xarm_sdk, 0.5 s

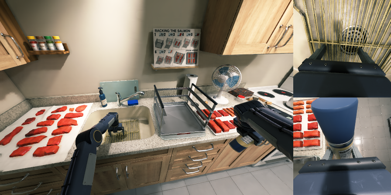R 290 -554 390, 2 -57 -82, -100 -3 0, 53. L 679 176 35, -1 0 -100, 2 -100 0, 104. Base. Head -8 32. Camera 63 -13 808, 84 -12 -53, -14 -99 0
right.set_servo_cartesian([290.2, -554.5, 389.6, -180.0, -34.8, -88.4])
right.set_gripper_position(407)
left.set_servo_cartesian([679.3, 176.4, 34.8, -179.9, 0.3, 0.9])
left.set_gripper_position(805)
base.move(0.0, 0.0, 0.0)
head.move(-7.9, 32.1)

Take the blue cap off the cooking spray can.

right.set_servo_cartesian([289.5, -554.5, 390.4, -179.9, -34.9, -88.4])
right.set_gripper_position(330)
left.set_servo_cartesian([679.2, 175.8, 143.8, -180.2, 0.2, 0.9])
left.set_gripper_position(731)
base.move(0.2, 0.1, 0.0)
